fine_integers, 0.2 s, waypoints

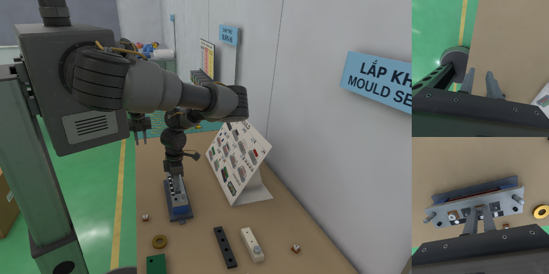R 325 -51 90, 0 0 -100, -37 -93 0, 13. L 319 274 144, 0 0 -100, 94 -35 0, 26. Base. Camera -54 -774 728, 52 72 -46, 81 -59 0
32485,-5082,9009,-30839,5857,9,1334,31921,27364,14413,-25806,-17849,-17,2623,0,0,0

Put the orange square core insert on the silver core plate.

32502,-5066,9003,-30828,5851,-12,2434,31920,27368,14407,-25803,-17848,-17,2624,-6,-2,1
